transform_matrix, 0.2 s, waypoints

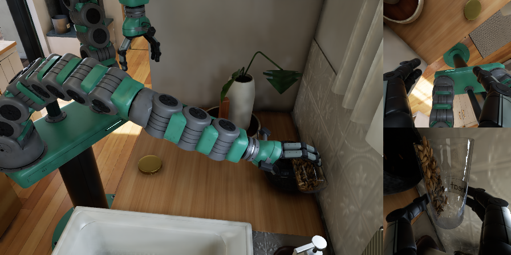R 951 118 1064, 80 49 -33, 38 1 93, 62, tips 0 -39 145, 12 40 146, -12 39 146. L 370 133 1192, 0 0 -100, -22 -98 0, 100, tips 0 59 145, 12 -58 147, -12 -58 147. Camera 1010 -478 1600, -45 64 -62, 81 58 1
right matrix: -0.460 0.376 0.805 0.951 0.870 0.010 0.493 0.118 0.177 0.927 -0.332 1.064; gripper: 0.062; thumb: 0.000 -0.039 0.145; index: 0.012 0.040 0.146; middle: -0.012 0.039 0.146
left matrix: 0.977 -0.215 -0.002 0.370 -0.215 -0.977 0.000 0.133 -0.002 0.001 -1.000 1.192; gripper: 0.100; thumb: 0.000 0.059 0.145; index: 0.012 -0.058 0.147; middle: -0.012 -0.058 0.147

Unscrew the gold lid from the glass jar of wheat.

right matrix: -0.470 0.283 0.836 0.948 0.882 0.125 0.453 0.121 0.023 0.951 -0.309 1.071; gripper: 0.047; thumb: 0.000 -0.003 0.133; index: 0.012 0.010 0.139; middle: -0.012 0.008 0.139
left matrix: 0.977 -0.215 -0.002 0.370 -0.215 -0.977 0.000 0.133 -0.001 0.001 -1.000 1.192; gripper: 0.101; thumb: 0.000 0.060 0.145
